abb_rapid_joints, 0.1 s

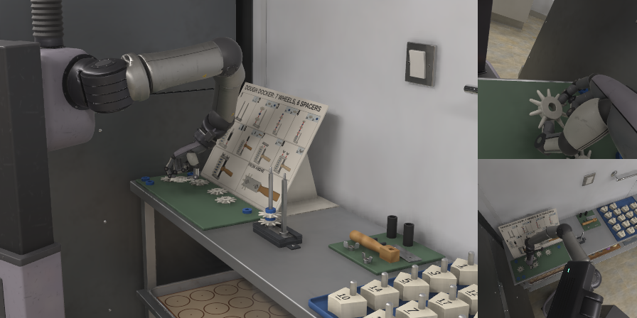R joints 104 25 39 85 -18 -56 -91, 418 -51 37, -25 -11 -96, -34 94 -2, 18, tips 14 18 90, 14 59 91, 5 37 55, -8 35 49. Torso joints 778. Base. Camera -977 -1277 593, 78 58 -26, 60 -80 0
MoveAbsJ [104.1,24.8,38.7,84.9,-18.4,-55.8,-90.9], vmax, fine, tool0;
g_MoveTo 17.7;
Set_thumb [14.4,17.8,90.4];
Set_index [14.3,59.2,91.3];
Set_middle [5.3,37.0,54.8];
Set_ring [-8.1,35.0,48.7];
Set_torso [778.3];
Set_base [0.0,0.0,0.0];

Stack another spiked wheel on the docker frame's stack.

MoveAbsJ [114.2,37.4,32.9,94.6,-22.0,-59.8,-93.8], vmax, fine, tool0;
g_MoveTo 3.1;
Set_thumb [14.4,20.4,89.4];
Set_index [15.0,54.3,90.0];
Set_middle [5.2,37.0,54.7];
Set_ring [-8.1,35.0,48.6];
Set_base [-0.1,0.0,0.0];
